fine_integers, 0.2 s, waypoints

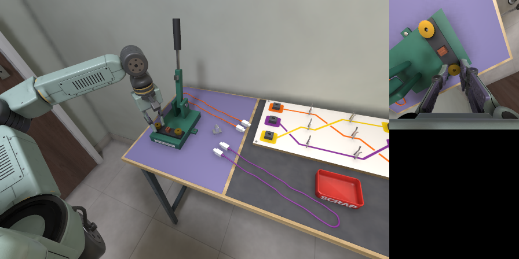R 661 -19 868, 0 0 -100, -69 73 0, 25. Camera 203 -301 1328, 67 21 -71, 18 -98 -11
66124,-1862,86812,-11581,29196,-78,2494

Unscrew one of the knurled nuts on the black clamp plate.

66158,-1763,86812,-18516,25356,-73,0
